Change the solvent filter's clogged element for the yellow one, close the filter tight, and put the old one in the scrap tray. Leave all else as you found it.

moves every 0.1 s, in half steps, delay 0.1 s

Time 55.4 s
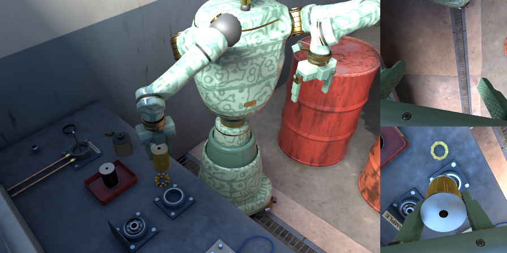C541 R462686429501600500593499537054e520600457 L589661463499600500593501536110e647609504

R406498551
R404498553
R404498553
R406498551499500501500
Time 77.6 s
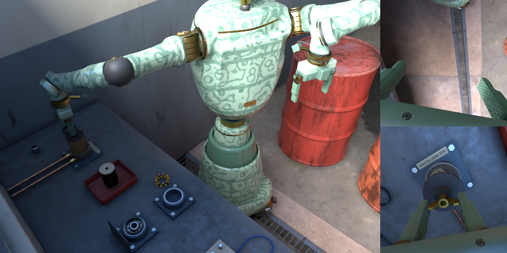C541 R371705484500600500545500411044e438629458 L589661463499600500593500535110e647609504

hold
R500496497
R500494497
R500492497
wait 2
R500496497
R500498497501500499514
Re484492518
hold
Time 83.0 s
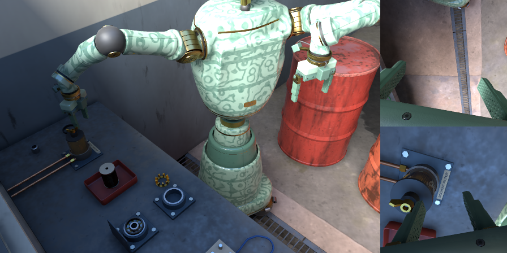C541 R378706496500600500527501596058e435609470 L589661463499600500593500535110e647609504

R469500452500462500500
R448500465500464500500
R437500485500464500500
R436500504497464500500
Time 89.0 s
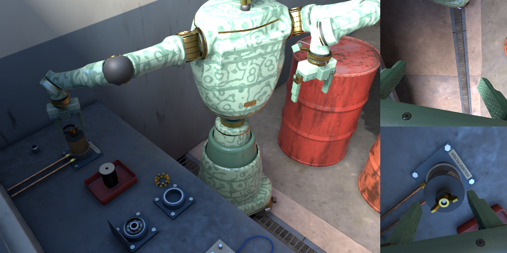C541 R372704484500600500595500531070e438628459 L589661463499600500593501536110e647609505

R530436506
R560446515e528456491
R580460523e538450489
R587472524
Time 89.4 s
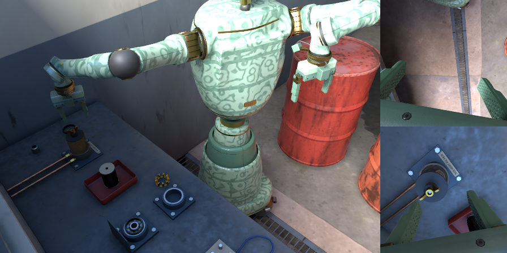C541 R381692487499600499595501531070e445621455 L589661463500600500593500536110e647609504

R576482521501500499500
R551490512
R527496506
R510498501
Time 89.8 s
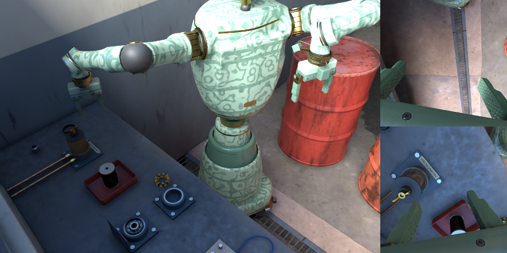C541 R395688492499600499595501531070e455615451 L589661463499600500593501536110e647609504

hold
hold
hold
hold
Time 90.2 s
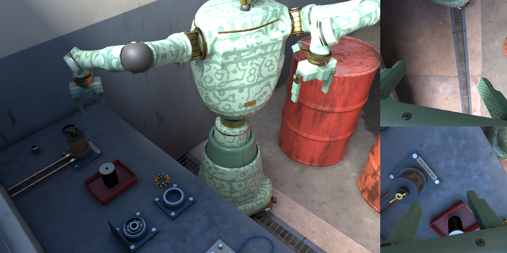C541 R395688492500600500595500531070e456614451 L589661463499600500593501535110e647609504

R498500496
hold
hold
hold
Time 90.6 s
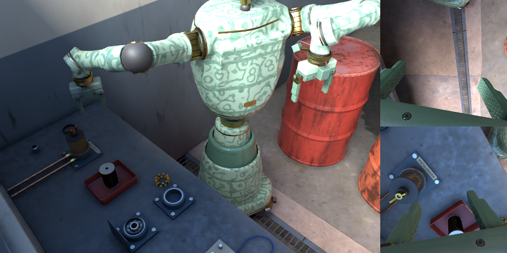C541 R395688492500600500595500531070e456614451 L589661463499600500593501536110e647609504

done
